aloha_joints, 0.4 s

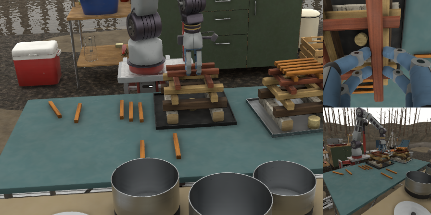R joints -24 12 121 0 47 24, 695 172 190, 0 0 -100, 100 -1 0, 15, tips 18 -16 146, 18 15 146, -18 16 145, -18 -15 146. Torso joints 357. Base. Camera 2272 8 820, -90 2 -44, 5 100 -4
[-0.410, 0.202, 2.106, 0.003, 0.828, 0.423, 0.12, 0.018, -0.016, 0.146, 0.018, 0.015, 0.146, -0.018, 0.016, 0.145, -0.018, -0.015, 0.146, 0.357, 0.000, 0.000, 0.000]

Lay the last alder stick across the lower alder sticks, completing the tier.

[-0.410, 0.230, 2.125, 0.004, 0.782, 0.423, 0.13, 0.018, -0.017, 0.146, 0.018, 0.016, 0.146, -0.018, 0.017, 0.145, -0.018, -0.016, 0.146, 0.357, 0.000, 0.000, 0.000]
